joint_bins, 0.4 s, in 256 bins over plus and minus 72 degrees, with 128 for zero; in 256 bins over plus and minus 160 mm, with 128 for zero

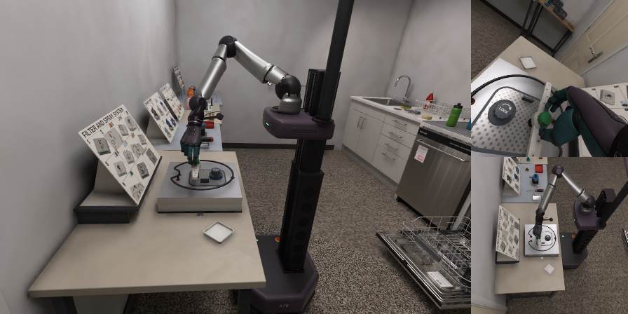R joints 32 63 52 108 -35 19 -50, 470 161 157, -1 -5 -100, 20 98 -5, 38, tips 15 20 125, 23 74 125, 6 74 125, -10 40 66, -22 39 59. Torso joints 889. Base. Camera 415 1124 589, -11 -91 -40, -99 9 6

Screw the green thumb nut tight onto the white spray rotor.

128 128 128 128 128 128 128 76 128 133 127 128 125 128 128 125 128 128 128 128 128 128 128 128 128 128 128
